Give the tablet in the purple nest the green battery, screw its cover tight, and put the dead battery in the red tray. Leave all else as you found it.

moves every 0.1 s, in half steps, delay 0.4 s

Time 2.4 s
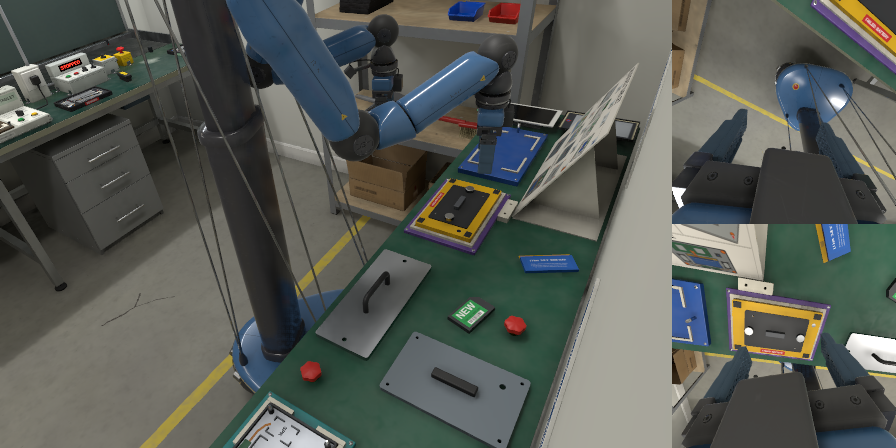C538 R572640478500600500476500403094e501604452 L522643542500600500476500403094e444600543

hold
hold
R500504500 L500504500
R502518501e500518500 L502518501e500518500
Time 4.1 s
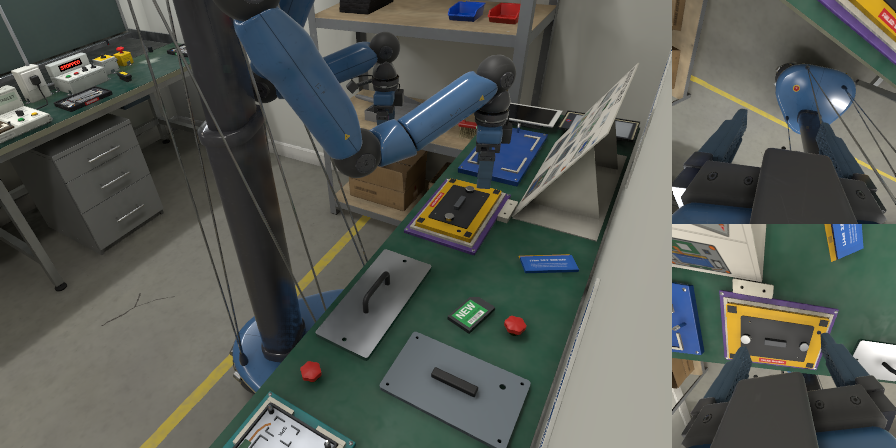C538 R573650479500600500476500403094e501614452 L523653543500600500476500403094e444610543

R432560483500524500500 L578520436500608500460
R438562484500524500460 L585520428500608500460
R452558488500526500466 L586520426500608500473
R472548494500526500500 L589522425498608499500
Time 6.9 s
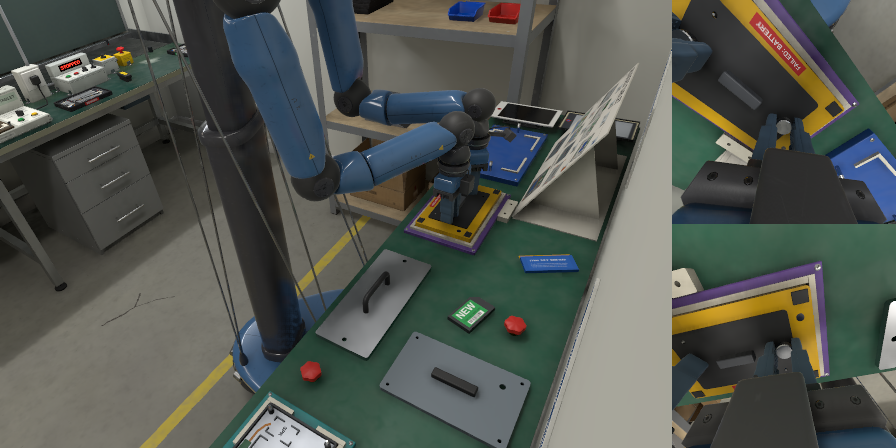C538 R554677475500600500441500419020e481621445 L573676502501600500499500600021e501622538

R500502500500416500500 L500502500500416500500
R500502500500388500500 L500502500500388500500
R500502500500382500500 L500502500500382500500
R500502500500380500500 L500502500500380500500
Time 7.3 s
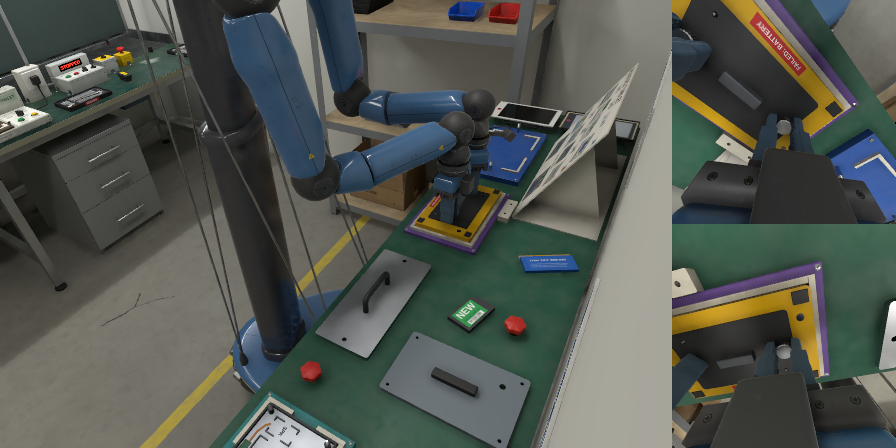C538 R554677475500600500444500417020e481621445 L573676502500600500495500600020e501622538

R500502500500380500500 L500502500500380500500
R500502500500380500500 L500502500500380500500
R500502500500382500500 L500502500500380500500
R500502500500382500500 L500502500500382500500
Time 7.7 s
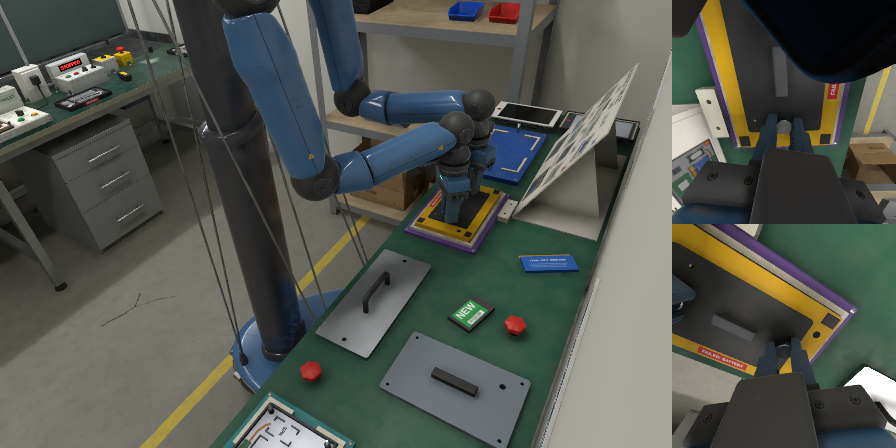C538 R554677475500600500522500402020e481621445 L573676502500600500424500565020e501622538

R500502500500380500500 L500502500500380500500
R500502500500380500500 L500502500500380500500
R500502500500380500500 L500502500500380500500
R500502500500380500500 L500502500500380500500
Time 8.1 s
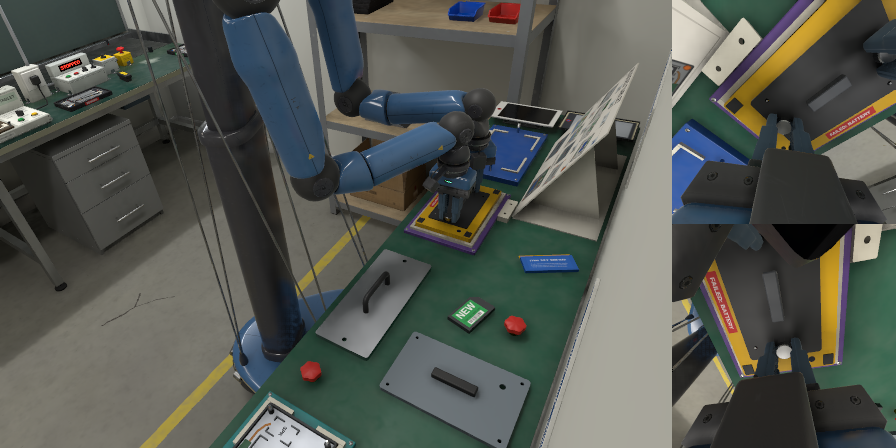C538 R554677475500600500590500456020e480621444 L573676502500600500402500481020e501622538

R500502500500382500511 L500502500500382500511
R500502500500416500500 L500502500500416500500
R500502500500464500500 L500502500500464500500
hold
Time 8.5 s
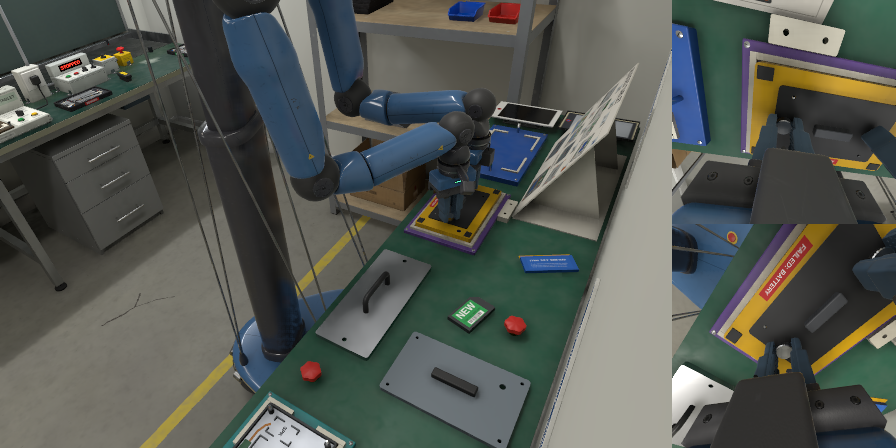C538 R554676475500600500590500543020e480621444 L573676502500600500454500411020e502622538

hold
hold
hold
R500498500500536500500 L500498500500536500500
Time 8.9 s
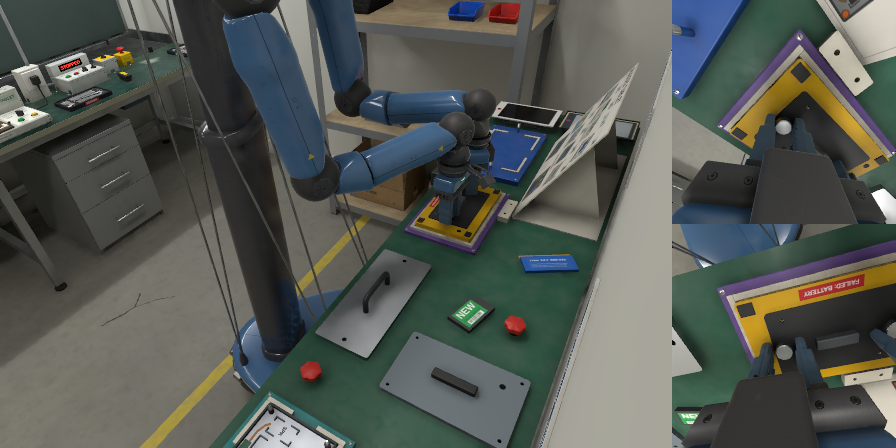C538 R554677475500600500559500581031e480621444 L573677502500600500501500400031e502622538

R500498500500584500500 L500498500500584500500
R500500500500610500500 L500500500500610500500
R500500500500618500500 L500500500500618500500
R500500500500618500500 L500500500500618500500
R500500500500618500500 L500500500500618500500
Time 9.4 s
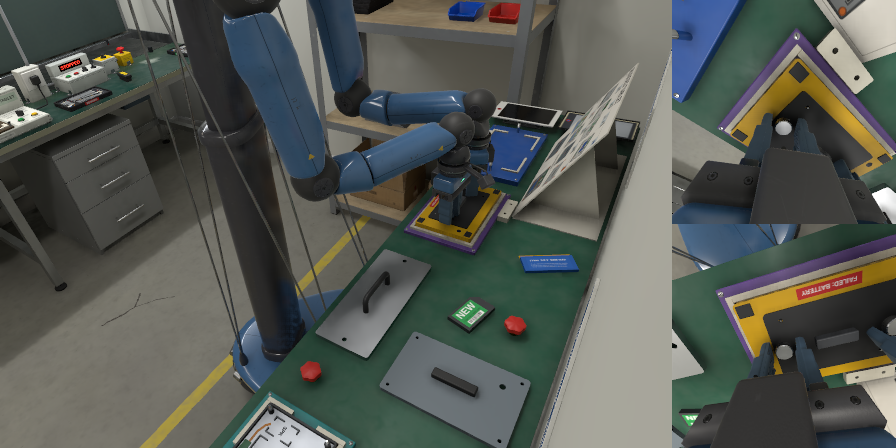C538 R554677475500600500568500574031e480621444 L573677502500600500490500401031e502622538

R500500500499618502500 L498500499500618500500
R500500500499618502500 L498500499500618500500
R500500500500618500500 L500500500500618500500
R500500500500618500500 L500500500500618500500
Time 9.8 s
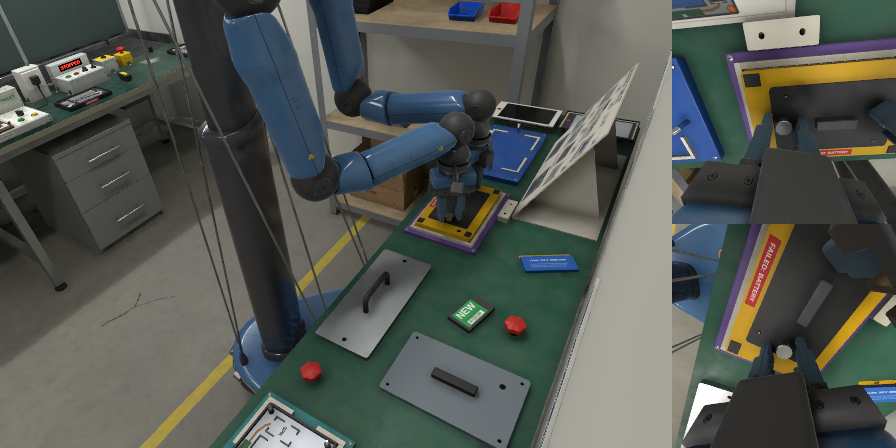C538 R554677475500600500600500497031e480621444 L573677502500600500418500443031e501622538

R500498500500618500500 L500498500500618500500
R500498500500618500500 L499498502500618500500
R498500499500618500500 L499500502500618500500
R498500499500616500479 L500500500500616500479
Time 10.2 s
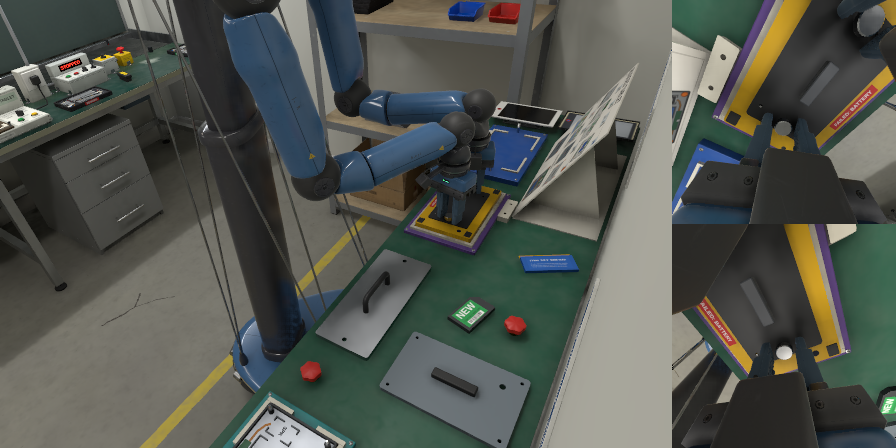C538 R554677475500600500560500420031e481621445 L573677502500600500404500529031e501622538

R500500500500582500500 L500500500500582500500
R500500500500536500500 L500500500500536500500
hold
hold
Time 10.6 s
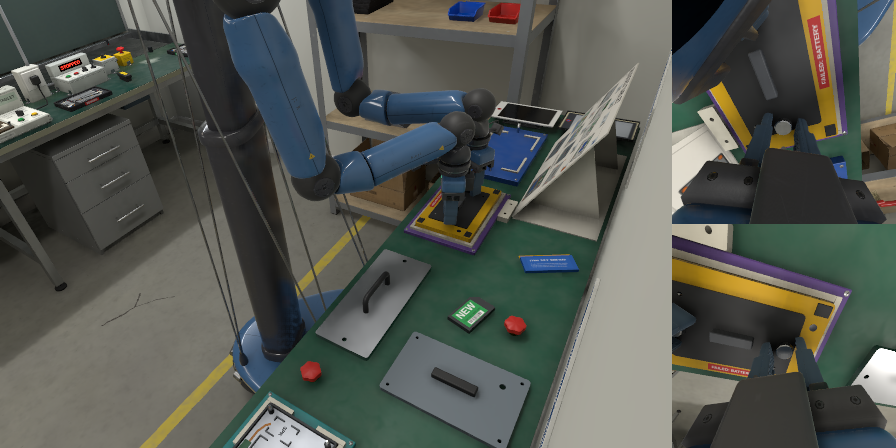C538 R554677475500600500475500403031e481621445 L573677502500600500463500593031e501622538

hold
R500498500500498500500 L500500500500498500500
R500498500500464500500 L500500500500464500500
R500498500500416500500 L500500500500416500500
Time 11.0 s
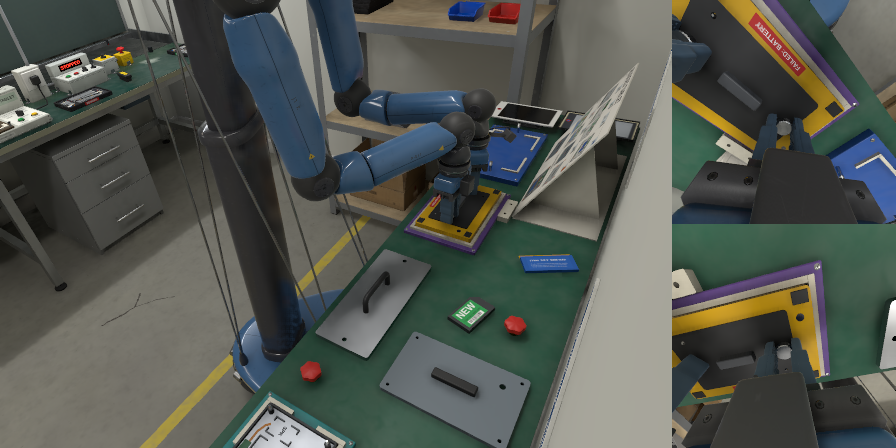C538 R554677475500600500441500419020e481621445 L573677502500600500500500600021e501622538

R500498500500388500500 L500500500500388500500
R500498500500382500500 L500498500500382500500
R500498500500382500500 L500498500500382500500
R500498500500382500500 L500500500500382500500
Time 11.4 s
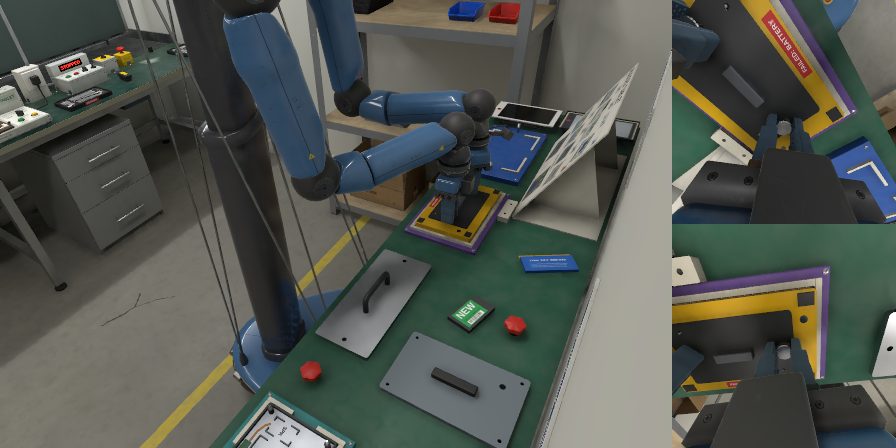C538 R554677475500600500458500409020e481621445 L573677502500600500480500598020e501622538

R500498500500382500500 L500500500500382500500
R500498500500382500500 L500498500500382500500
R500498500500382500500 L500500500500382500500
R500498500500382500500 L500500500500382500500
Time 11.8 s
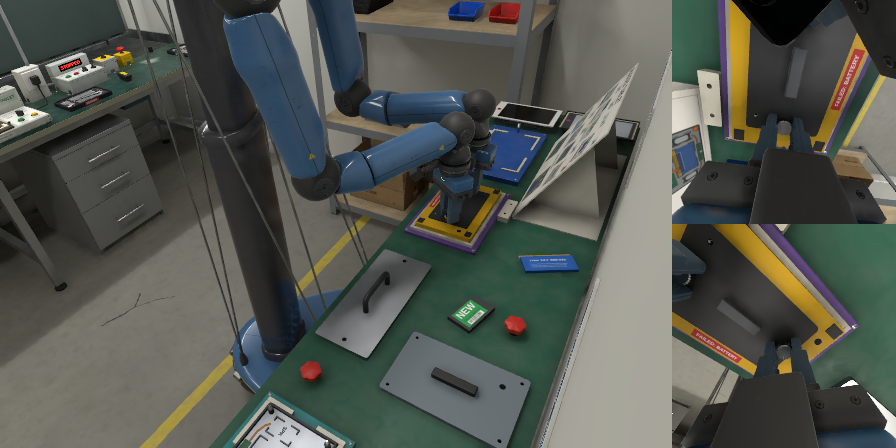C538 R554677475500600500544500410020e481621445 L573677502500600500411500546020e501622538

R500498500500382500500 L500500500500382500500
R500498500500382500500 L500500500500382500500
R500498500500382500500 L500498500500382500500
R500498500500382500511 L500498500500382500511
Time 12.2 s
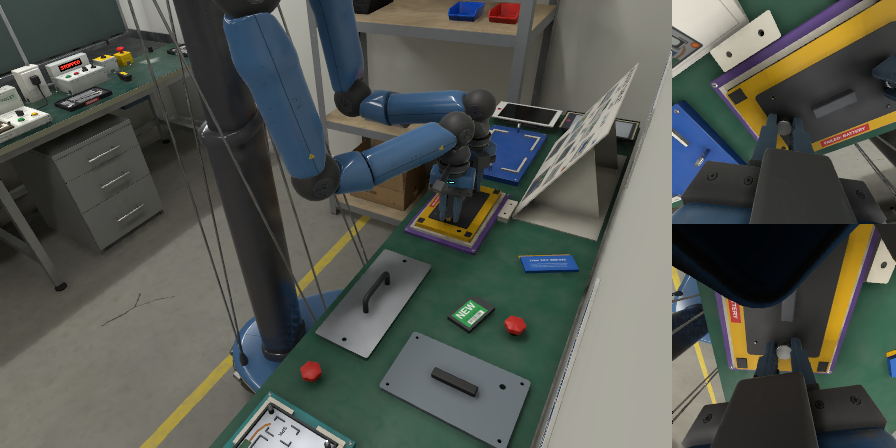C538 R554677475500600500598500478020e481621445 L573677502500600500409500460020e501622538

R500498500500416500500 L500498500500416500500
R500498500500466500500 L500500500500466500500
hold
hold
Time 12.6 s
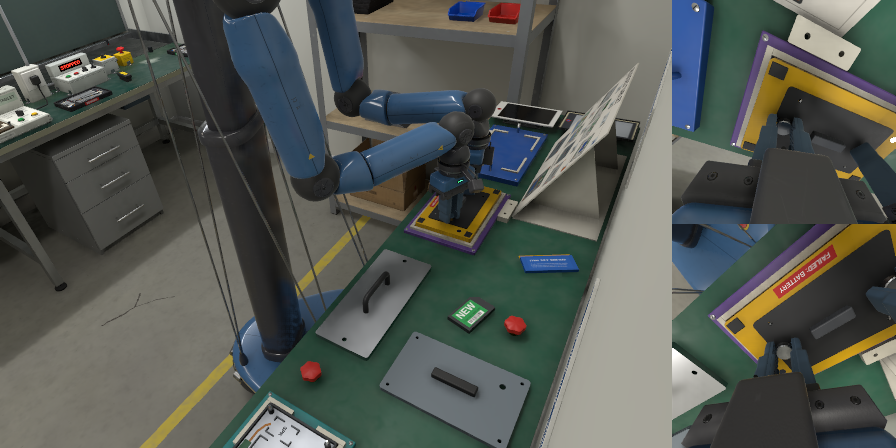C538 R554677475500600500578500563020e480621444 L573677502500600500475500403020e501622538

L498498499500500500500
L498498499500502500500
R500500500500536500500 L499500502500536500500
R500500500500584500500 L499500502500584500500
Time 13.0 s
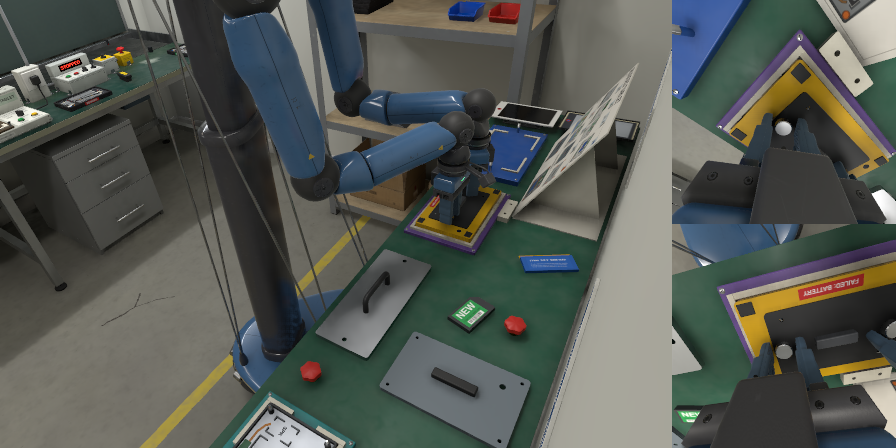C538 R554676475500600500559500581031e480621444 L573677502500600500501500400031e501622538

R500500500500610500500 L500500500500610500500
R498500499500618500500 L500500500500616500500
R498500499500618500500 L500500500500618500500
R500500500500618500500 L500498500500618500500
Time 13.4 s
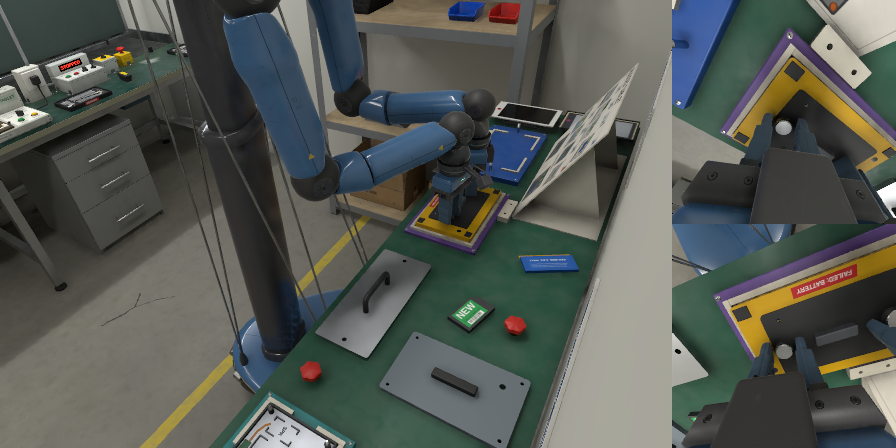C538 R554677475500600500574500567031e480621444 L573677502500600500481500402031e501622538

R500500500500618500500 L500498500501618498500
R499500502500618500500 L500500500501618498500
R499500502500618500500 L498500499500618500500
R500498500500618500500 L500500500500618500500
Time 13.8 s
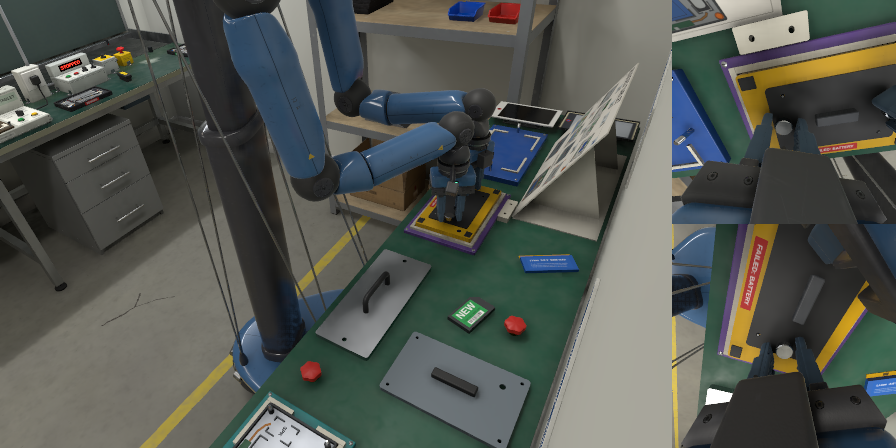C538 R554677475500600500599500486031e480621444 L573677502500600500412500452031e501622538

R500498500500618500500 L500500500500618500500
R500500500501618498500 L500500500500618500500
R500500500501618498500 L500498500500620500500
R500500500500616500479 L500498500500618500479
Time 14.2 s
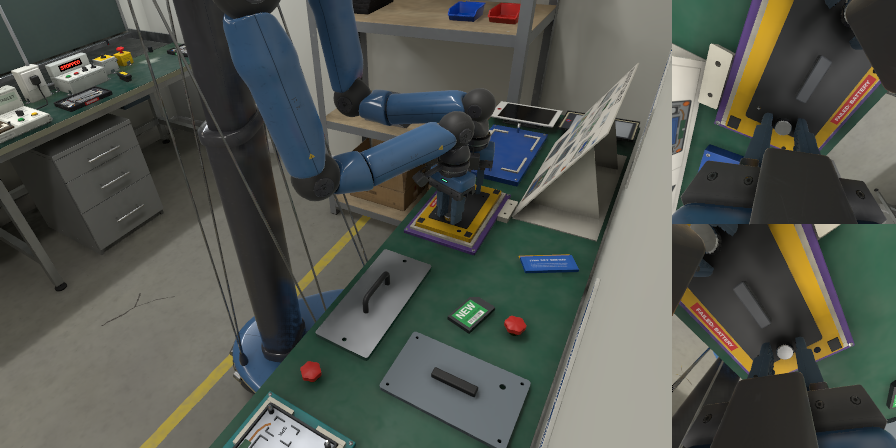C538 R554677475500600499550500414031e481621445 L573677502500600500408500539031e501622538

R500500500502582501500 L500500500500582500500
R500500500500536500500 L500500500500534500500
R500498500500508500500
hold
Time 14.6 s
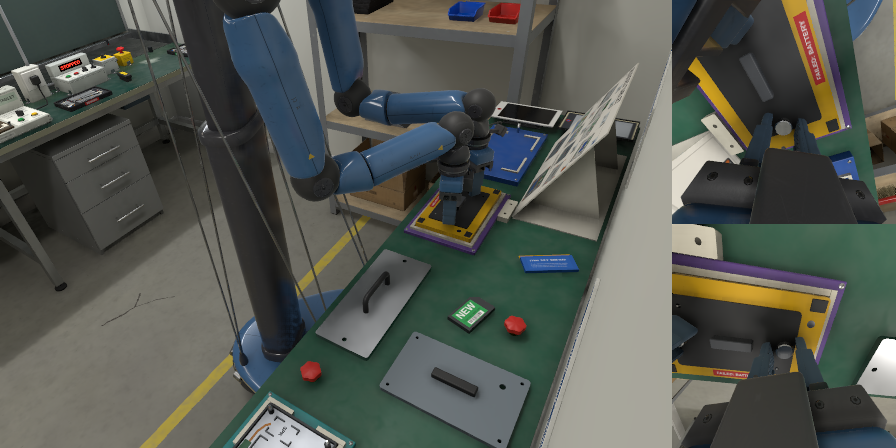C538 R554677475500600500464500407031e480621444 L573677502500600500473500596031e501622538

hold
hold
R500500500
hold
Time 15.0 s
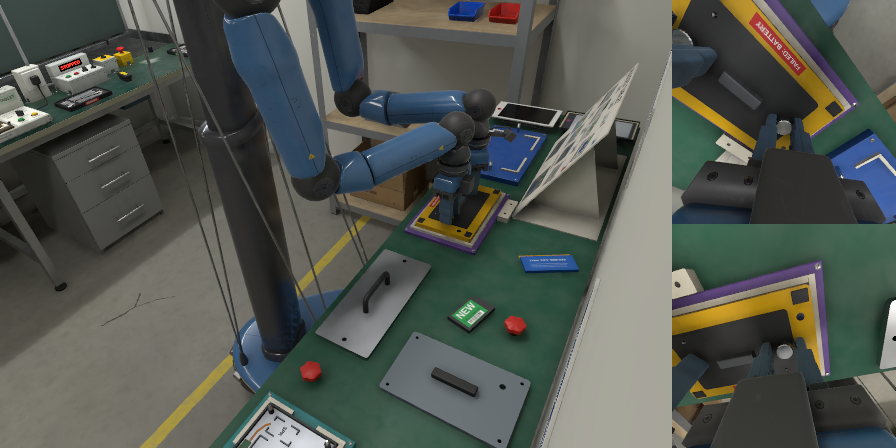C538 R554677475500600500441500419031e481621445 L573677502500600500499500600020e501622538

hold
R500500500500450500500 L500500500500450500500
R500500500500400500500 L500500500500400500500
R500500500500384500500 L500500500500384500500
R500500500500382500500 L500500500500382500500
R500500500500382500500 L498500499500382500500
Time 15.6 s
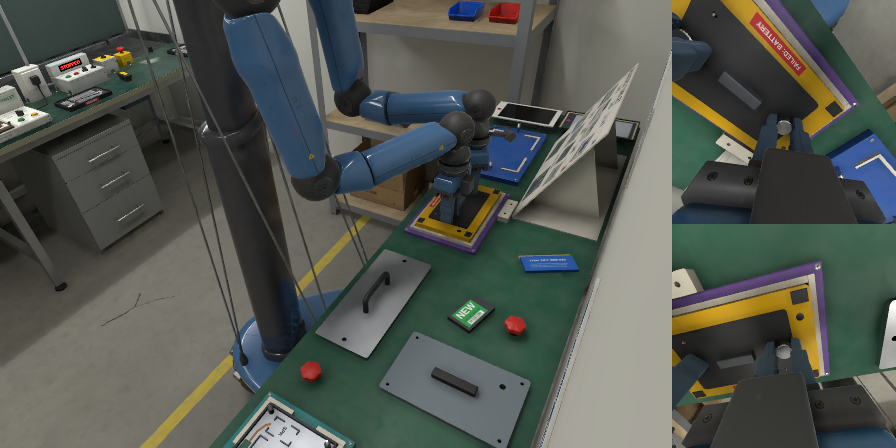C538 R554677475500600500441500419020e481621445 L573677502500600500499500600020e501622538

R500500500500382500500 L498500499500382500500
R500500500500382500500 L498500499500382500500
R500500500500380500500 L500500500500382500500
R500500500500380500500 L500500500500382500500
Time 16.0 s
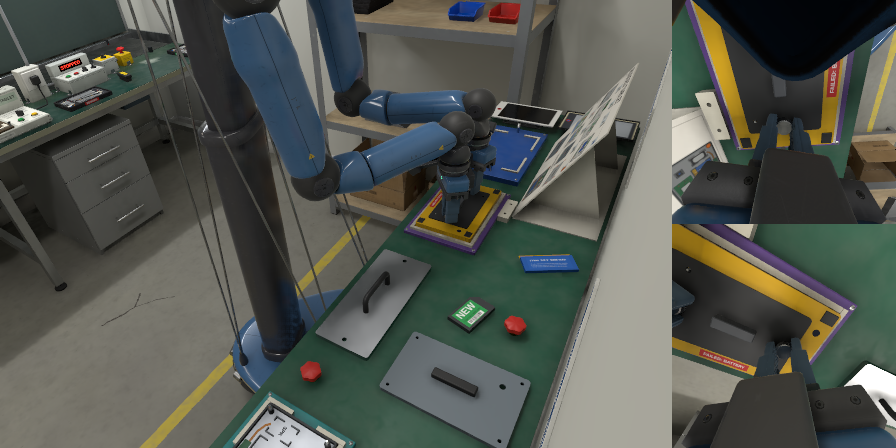C538 R554677475500600500518500402020e481621445 L573677502500600500426500568020e501622538

R500500500500382500500 L500500500500382500500
R500500500500382500500 L500500500500382500500
R500500500500382500500 L500500500500382500500
R500500500500382500500 L500500500500382500500
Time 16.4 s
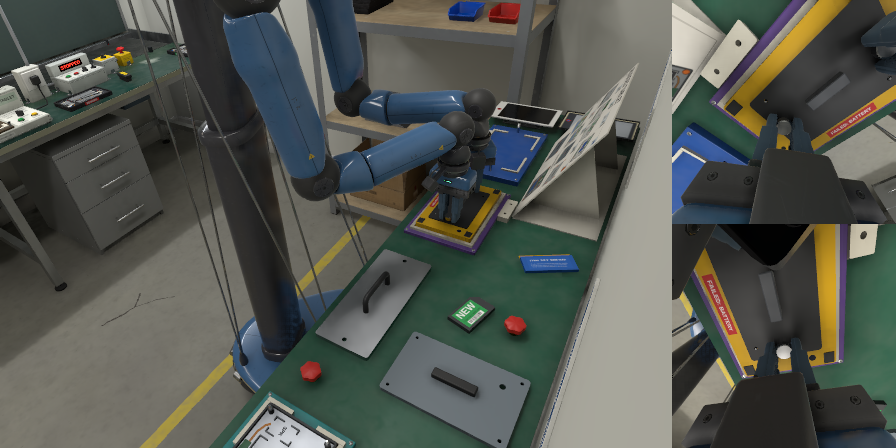C538 R554676475500600500588500453020e481621445 L573677502500600500401500485020e501622538

R500500500500390500511 L500500500500390500511
R500500500500432500500 L500500500500432500500
R500500500500476500500 L500500500500476500500
hold
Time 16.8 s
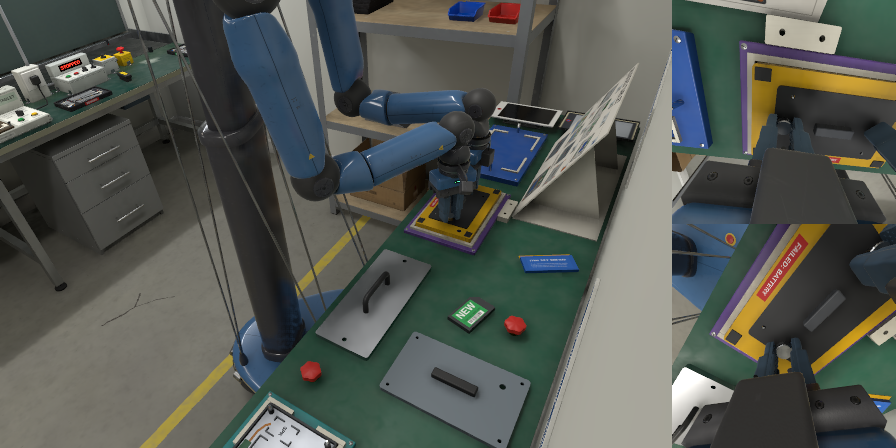C538 R554676475500600500592500540020e480621444 L573676502500600500450500413020e501622538

R500500500500508500500 L500498500500508500500
R500500500500550500500 L500498500500550500500
R500500500500596500500 L500500500500594500500
R500498500500614500500 L500500500500614500500
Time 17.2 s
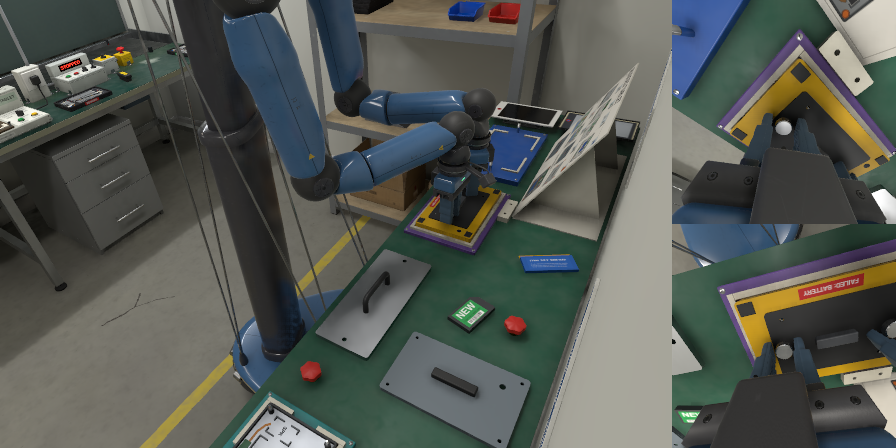C538 R554676475500600500559500581031e480621444 L573677502500600500501500400031e501622538

R499498502500618500500 L500500500500618500500
R499500502500618500500 L500498500500618500500
R498500499500618500500 L498500499500618500500
R498500499500618500500 L498500499500618500500
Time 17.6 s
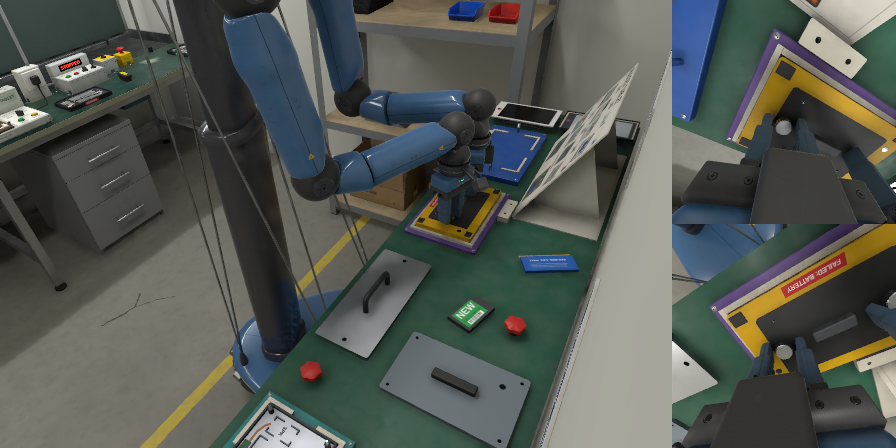C538 R554677475500600500584500554031e481621445 L573676502500600500465500406031e501622538

R500500500500618500500 L500500500500618500500
R500500500500618500500 L500498500500618500500
R500498500500618500500 L500500500500618500500
R500498500500618500500 L500500500500618500500
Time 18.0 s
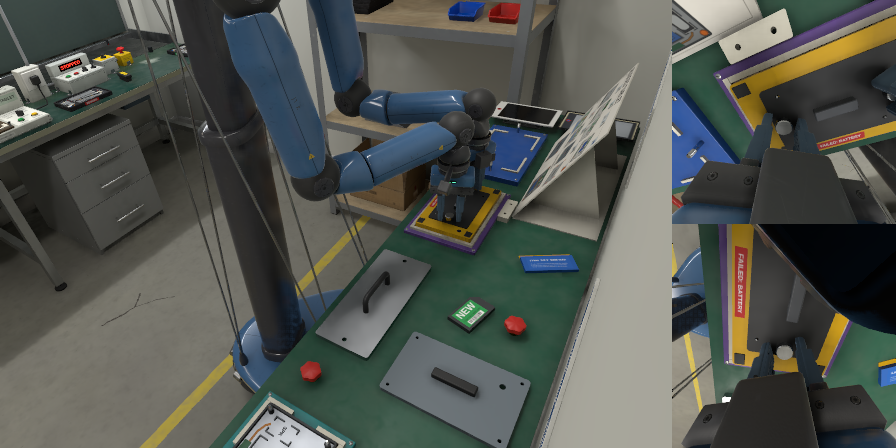C538 R554677475500600500595500468031e480621444 L573676502500600500405500469031e501622538

R500500500500610500479 L500500500500610500479
R500500500500568500500 L500498500500568500500
R500500500500524500500 L500498500500524500500
hold
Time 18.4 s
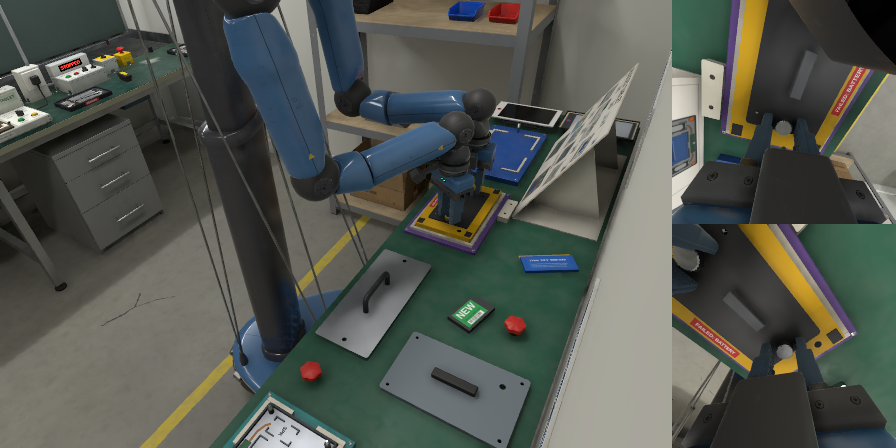C538 R554677475500600500534500406031e480621445 L573676502500600500416500555031e501622538

hold
L500500500
R500500500500492500500 L500500500498492499500
R500500500500450500500 L500500500500450500500
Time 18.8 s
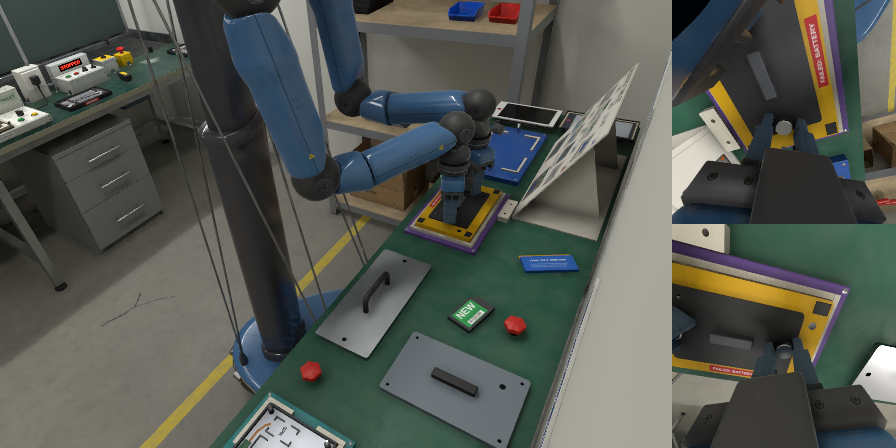C538 R554677475500600500482500402021e481621445 L573676502500600500456500590023e502622538

R500500500500406500500 L500500500500406500500
R500500500502386501500 L500500500500386500500
R500500500502382501500 L500500500500382500500
R500500500500382500500 L500500500500382500500
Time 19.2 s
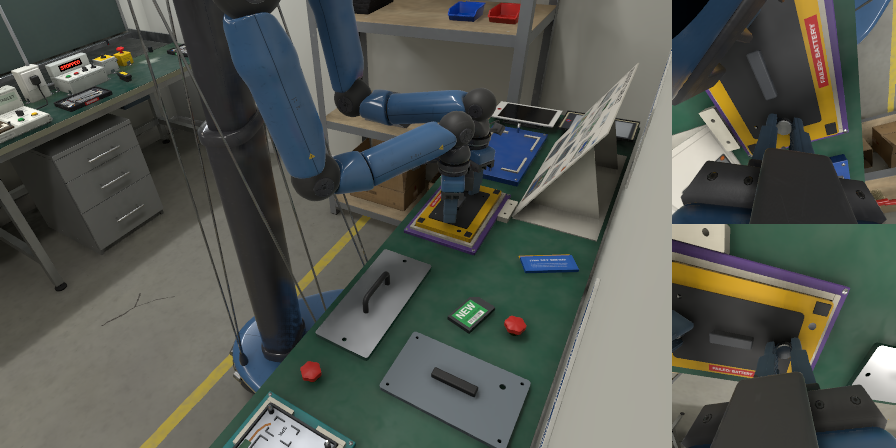C538 R554677475500600500485500401020e481621445 L573676502500600500454500589020e501622538

R500500500500382500500 L500500500500382500500
R500500500500382500500 L499500502500382500500
R500500500500382500500 L499500502500382500500
R500500500500382500500 L500500500500382500500
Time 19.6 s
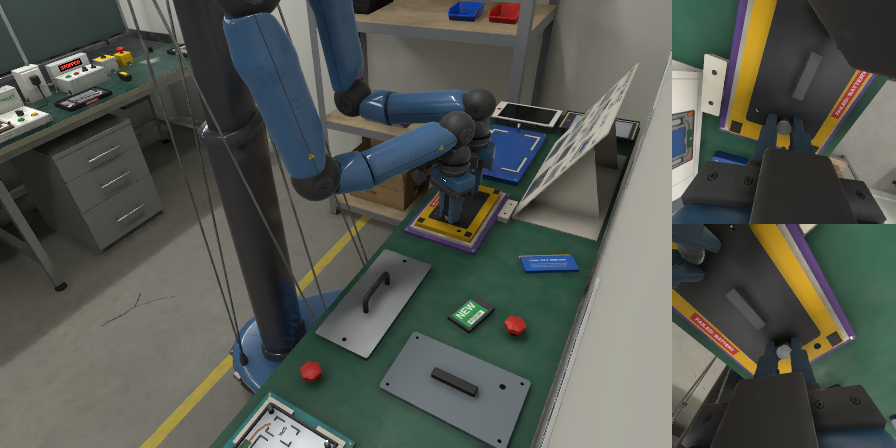C538 R554676475500600500559500420020e481621445 L573676502500600500404500529020e501622538

R500500500500382500500 L500500500500382500500
R500500500500382500500 L500500500500382500500
R500500500500390500511 L498500499500390500511
R500500500500432500500 L498500499500432500500
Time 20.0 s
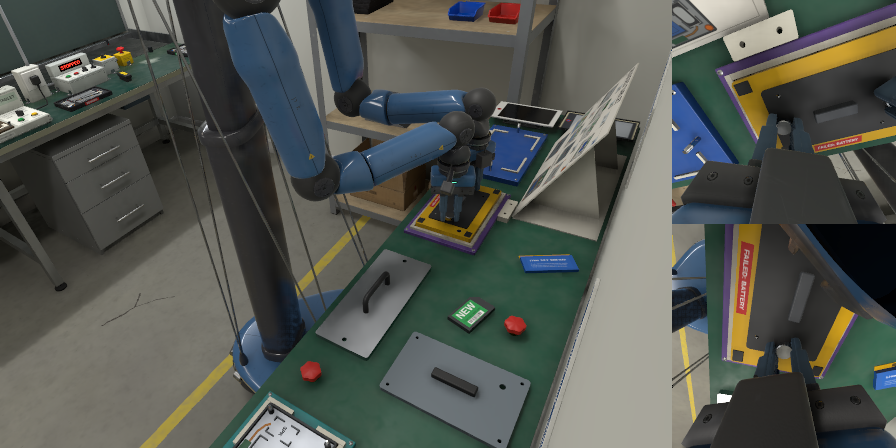C538 R554676475500600500600500496020e480621445 L573676502500600500418500443020e501622538

R500500500500476500500 L498500499500476500500
L500500500
hold
hold
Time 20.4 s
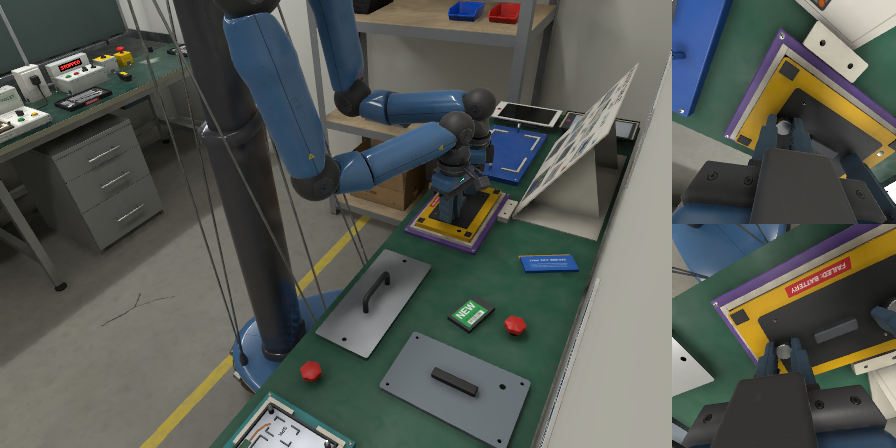C538 R554676475500600500567500574020e480621444 L573676502500600500491500400020e501622538

R499498502500508500500 L500500500500510500500
R499498502500550500500 L500500500500550500500
R500500500500594500500 L500498500500594500500
R500500500500614500500 L500498500500614500500
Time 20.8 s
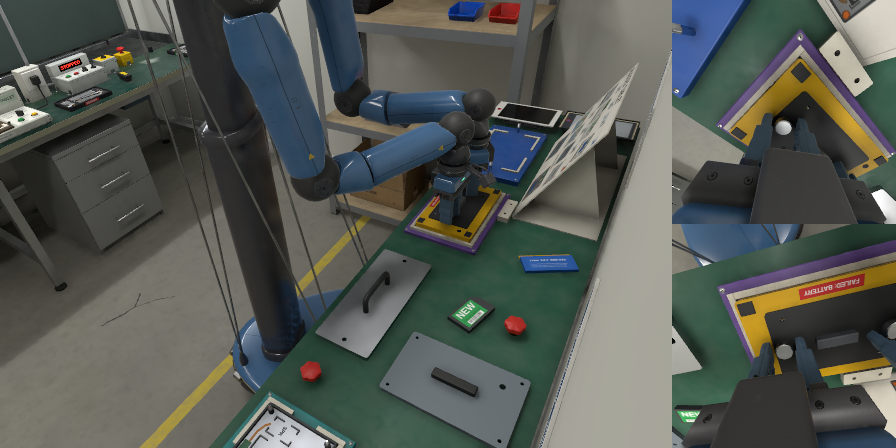C538 R554677475500600500559500581031e480621444 L573676502500600500501500400031e501622538

R500500500500618500500 L500500500500618500500
R500500500500620500500 L500500500500618500500
R500500500500618500500 L500500500500618500500
R498500499500618500500 L500500500500618500500
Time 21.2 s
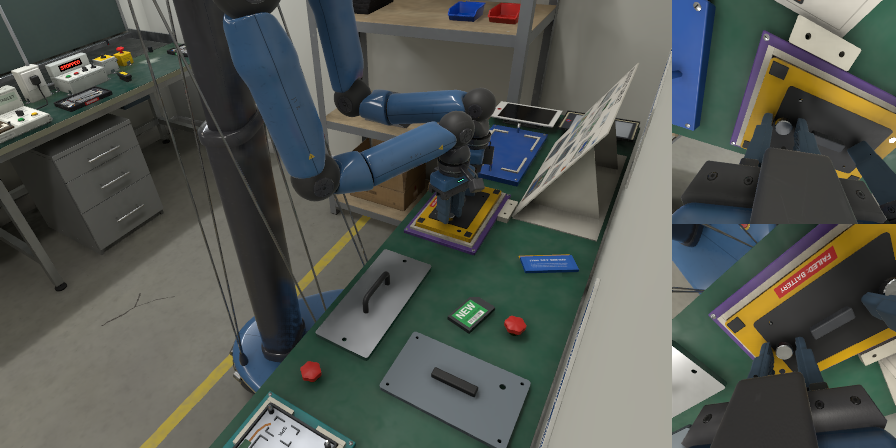C538 R554676475500600500589500545031e480621445 L573676502500600500455500411031e501622538

R498498499500618500500 L498500499500618500500
R500498500500618500500 L498498499500618500500
R500500500500618500500 L499498502500618500500
R500500500500618500500 L500500500501618498500
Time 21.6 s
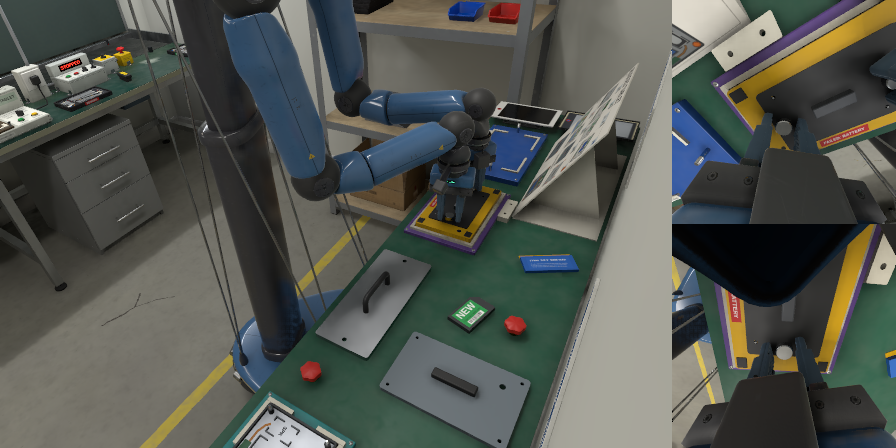C538 R554677475500600500591500458031e481621445 L573676502500600500402500480031e501622538

R500500500500610500479 L500500500501610498479
R500500500500568500500 L500500500500570500500
R500500500500524500500
hold
